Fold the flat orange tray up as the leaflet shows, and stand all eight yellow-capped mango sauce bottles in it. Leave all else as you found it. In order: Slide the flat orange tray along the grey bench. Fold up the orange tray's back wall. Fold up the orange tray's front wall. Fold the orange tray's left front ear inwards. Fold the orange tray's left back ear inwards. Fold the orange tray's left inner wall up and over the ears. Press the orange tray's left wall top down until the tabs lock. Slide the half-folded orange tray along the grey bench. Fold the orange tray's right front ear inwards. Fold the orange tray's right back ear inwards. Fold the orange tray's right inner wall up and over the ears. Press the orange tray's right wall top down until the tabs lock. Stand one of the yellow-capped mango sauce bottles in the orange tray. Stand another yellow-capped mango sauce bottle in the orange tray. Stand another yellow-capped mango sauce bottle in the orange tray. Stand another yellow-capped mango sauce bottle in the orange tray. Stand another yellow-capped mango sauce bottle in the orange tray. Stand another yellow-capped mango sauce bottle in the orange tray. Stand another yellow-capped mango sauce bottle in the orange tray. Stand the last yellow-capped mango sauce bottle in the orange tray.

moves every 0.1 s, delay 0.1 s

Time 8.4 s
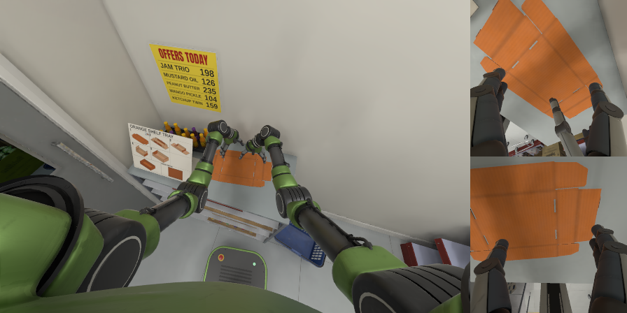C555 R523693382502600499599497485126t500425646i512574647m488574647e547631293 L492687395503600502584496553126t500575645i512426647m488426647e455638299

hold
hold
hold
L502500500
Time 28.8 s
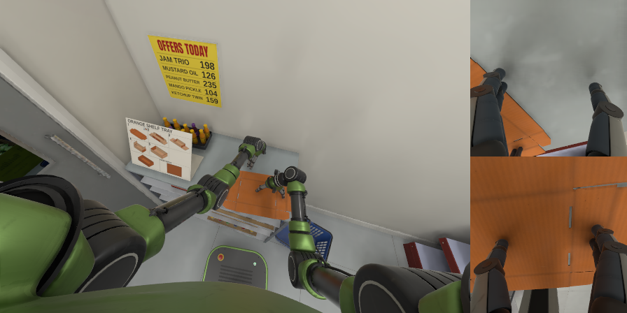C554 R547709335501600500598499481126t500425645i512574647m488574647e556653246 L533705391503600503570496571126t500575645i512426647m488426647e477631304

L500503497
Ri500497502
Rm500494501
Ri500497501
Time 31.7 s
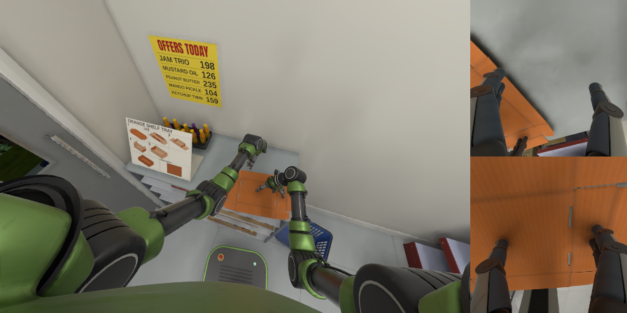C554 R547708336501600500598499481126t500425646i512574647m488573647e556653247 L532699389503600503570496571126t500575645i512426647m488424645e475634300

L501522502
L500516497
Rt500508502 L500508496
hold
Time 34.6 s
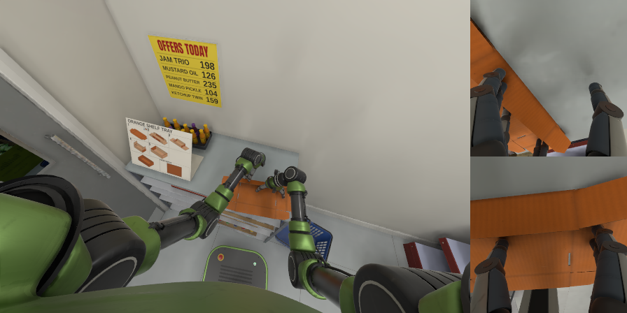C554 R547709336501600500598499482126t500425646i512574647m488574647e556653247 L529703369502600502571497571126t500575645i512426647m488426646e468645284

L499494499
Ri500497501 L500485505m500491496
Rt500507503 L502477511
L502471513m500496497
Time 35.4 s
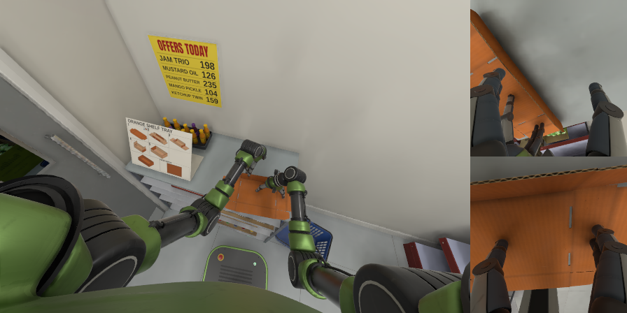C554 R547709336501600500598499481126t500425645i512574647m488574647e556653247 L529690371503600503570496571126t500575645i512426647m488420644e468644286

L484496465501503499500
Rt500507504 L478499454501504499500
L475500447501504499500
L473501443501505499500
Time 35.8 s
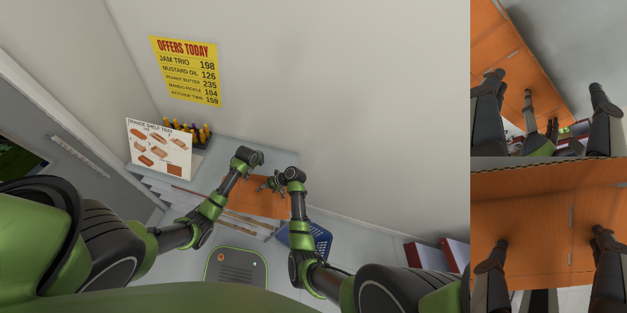C554 R548708336501600500598499482126t500425646i512574647m488574647e556653247 L523688359505600505573493569126t500575645i512426647m488425646e462649276

Ri500497501m500499500 L473501442501505499500
L473500441501505499500
Rt500507502 L473500441500505498500
L473500442500505498500
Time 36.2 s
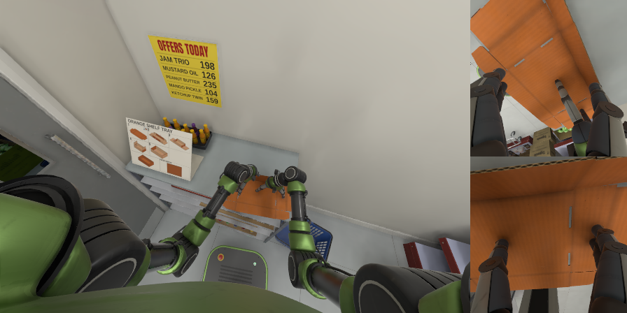C554 R548708336500600500598500481126t500425646i512574647m488574647e556653247 L514688339506600507576491564126t500575645i512426647m488425646e450654258

L473501442500505499500
L473501442501504499500
Rt500507502 L473501442501504499500
L473500443501505499500
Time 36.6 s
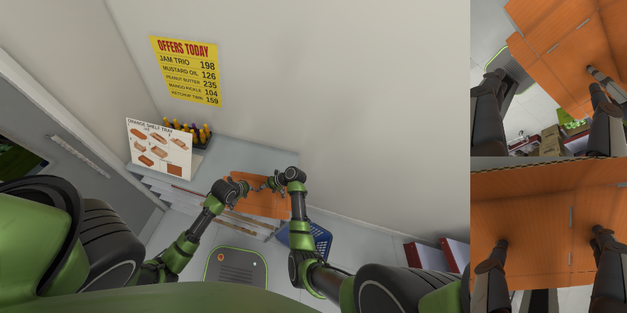C554 R548709336501600500598500481126t500425646i512574646m488574646e556653247 L505688318509599507580489559126t500575645i512426647m488425646e437653239

L474501445500505498500
L477505452500504498500
L482511460500503499500
L487520472
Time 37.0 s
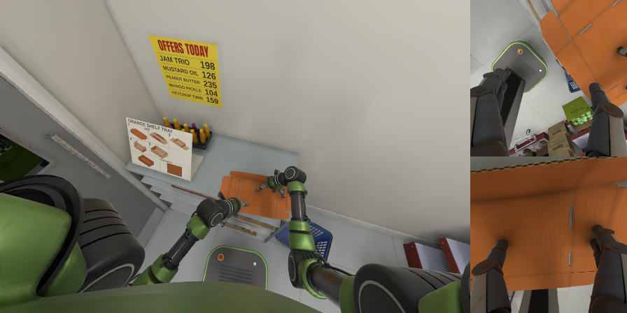C554 R548709336501600500598499481126t500425645i512574646m488574646e556653247 L496689299511599508582486555126t500575645i512426647m488425646e421646222

Rt500507503 L492529482500502500500
L496539492
L499544498
L500545502
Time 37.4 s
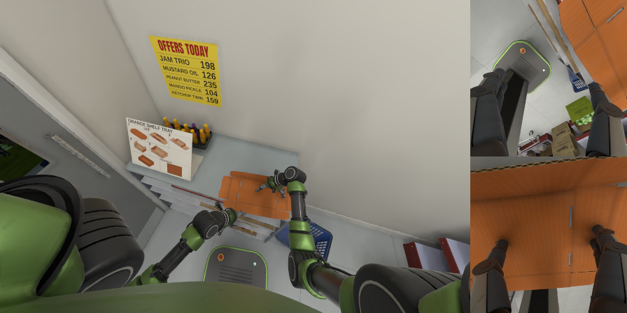C554 R548709336501600500598499481126t500425645i512574646m488574646e556653247 L493700293512599508584486553126t500575645i512426647m488425646e414642216

L501542504
L502534506
L502524508
L502512511
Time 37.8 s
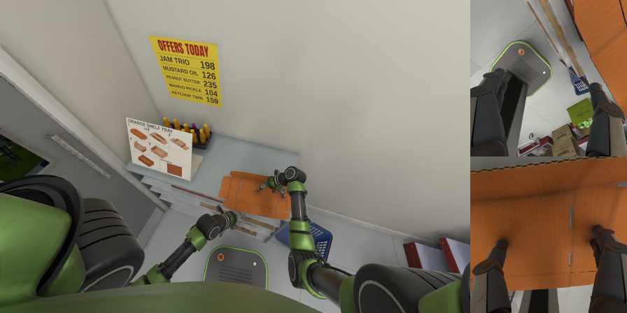C554 R548709336501600500598499481126t500425645i512574646m488574646e556653247 L493714294512599508584486553126t500575645i512426647m488425646e416643217

L502502512
L503492510
Ri500496502 L502485507
L502480508
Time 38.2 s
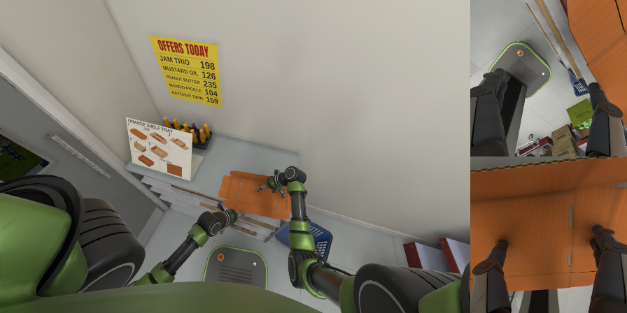C554 R548709336501600500598499481126t500425645i512574646m488574646e556653247 L494714298512599508584486553126t500573646i512426647m488425646e419645218

L502479511
Rt500507504 L504481517t500504498
L505484522
L506487526499499501500t500506497
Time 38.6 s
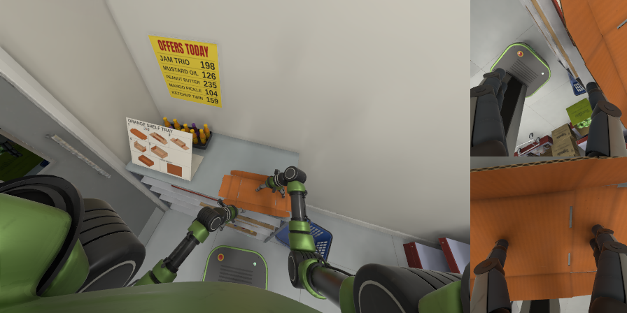C554 R548708336501600501598499480126t500425646i512574647m488574647e556653247 L494708301511599507584486553126t500571647i512426647m488425646e421645219

Rt500507503 L506490528498499503500t500507497
Ri500497501m500499501 L507491530496499505500t500506498
Rt500507502 L507492530496499507500t500505498
L507495529495499508500
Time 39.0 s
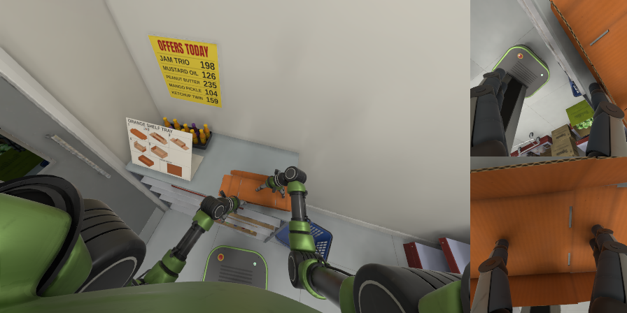C554 R548708336501600501598500480126t500425646i512574647m488574647e556653247 L496704310508600505584491553126t500575646i512426647m488425646e428649225

L506499526496499508500
L504504519496499507500
L503508512497499506500
Rt500506502m500499500 L501508506t500503499
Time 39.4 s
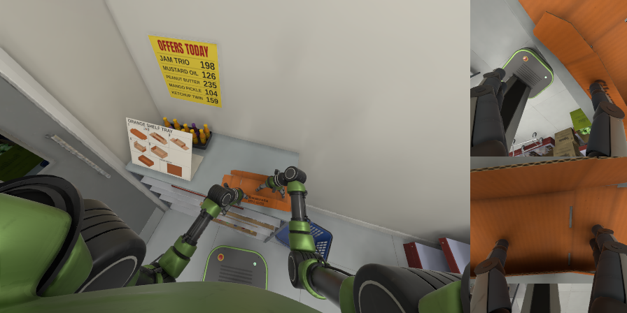C554 R548709336501600501598499480126t500425646i512574647m488574647e556653247 L498704317500600500585500553126t500576645i512426647m488425646e436652235

L501508505
hold
hold
hold
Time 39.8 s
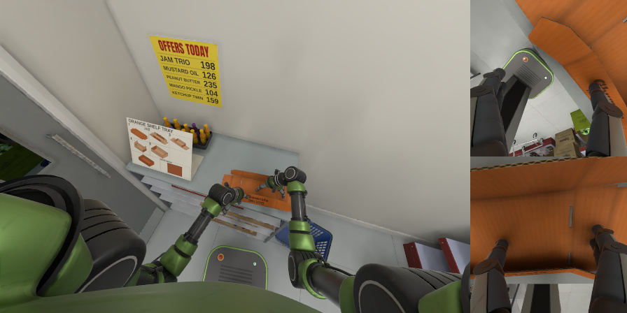C554 R548709337501600501598499479126t500425645i512574647m488574647e556653248 L498704318500600501585500552126t500575646i512426647m488425646e437653237

hold
L499500500
L499493496
L498483489498498502500t500504498
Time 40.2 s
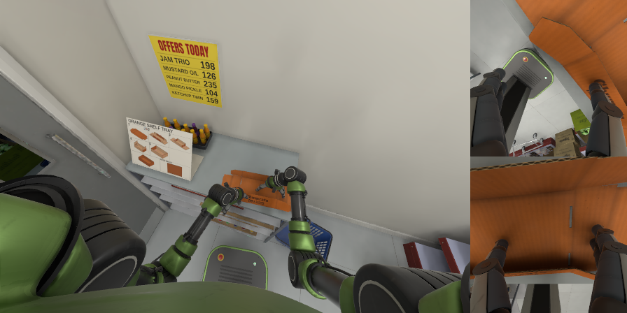C554 R548709337501600501598499479126t500425645i512574647m488574647e556653247 L498704317500600500585500553126t500576645i512426647m488425646e436653236

Ri500497501 L497473484500498500500
L496466481501499499500
L494465483500500499500t500501500
L490471490500502500500t500499501
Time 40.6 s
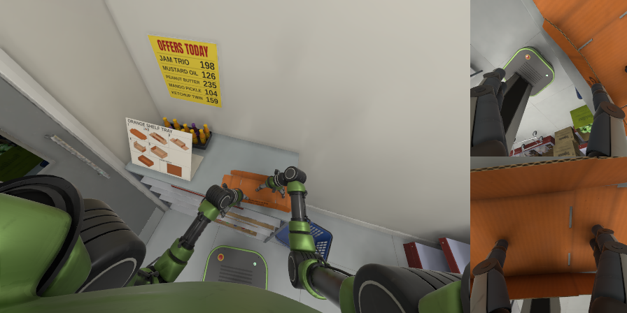C554 R548709336501600501598499480126t500425645i512574647m488574647e556653247 L496695312500600501584500554126t500579644i512426647m488425646e433652233

L485480496499505501500t500497501
Rt500506503 L475490502499509501500t500496501
L466497507499513501500
L457502510499516502500
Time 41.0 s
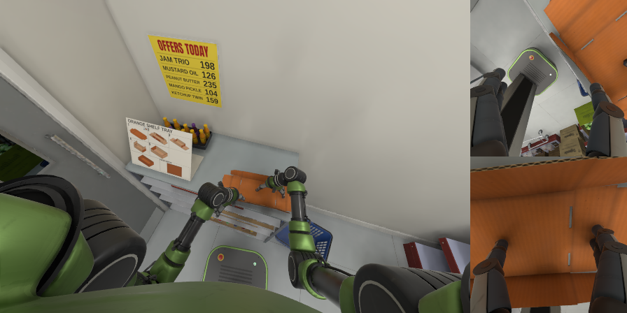C554 R548709336501600501598499480126t500425645i512574647m488574647e556653247 L490688310500600500588500548126t500576645i512426647m488425646e433651230

L453505512499518502500
L456509511499516502500
L464514510500513501500
L476523507500509501500
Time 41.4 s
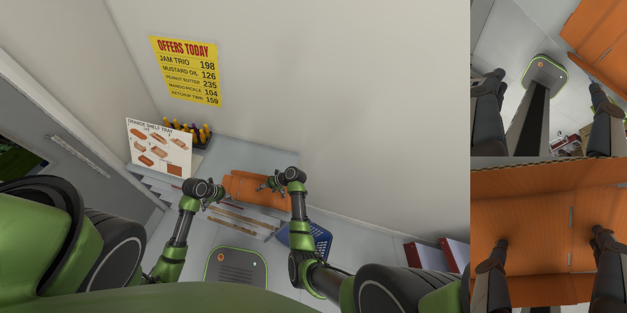C554 R548709336501600501598499480126t500425646i512574647m488574647e556653247 L474690314498600499596502529126t500575645i512426647m488425646e440651227

L485530505500506501500
Ri500498501 L492534503
Rt500507502 L496533503500501501500
L499526508
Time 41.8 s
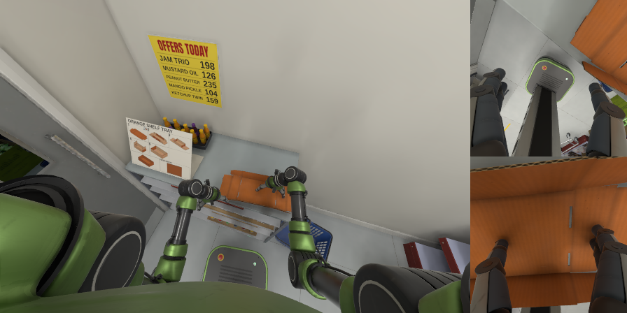C554 R548709336501600501598499480126t500425646i512574647m488574647e556653247 L469700316497600499597503523126t500575645i512426647m488425646e443651227

L502518516
L505509525
L509504532
Rt500506503i500497501 L515501533
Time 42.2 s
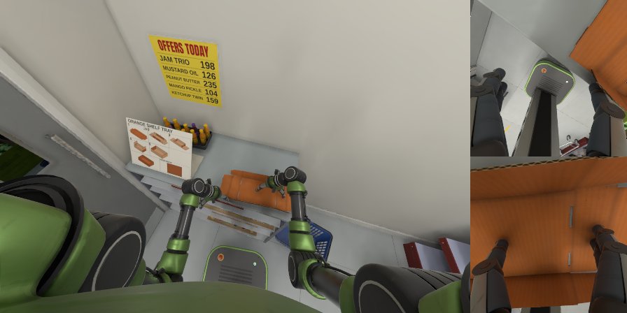C554 R548709336501600501598499480126t500425645i512574647m488574646e556653247 L469706322497600499597503522126t500575645i512426647m488425646e443652231

L522500531
Rm500498501 L530499523
L535499515
L538500503
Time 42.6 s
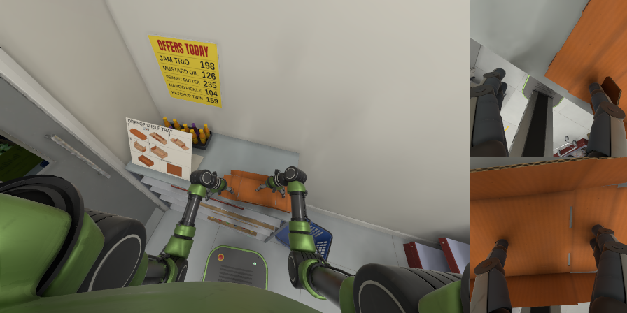C554 R548709336501600501598499480126t500425646i512574646m488574646e556653246 L477706332496600499597504523126t500575645i512426647m488425646e444654243

L538500494
L534500484t500501501
L529500478
L520500476
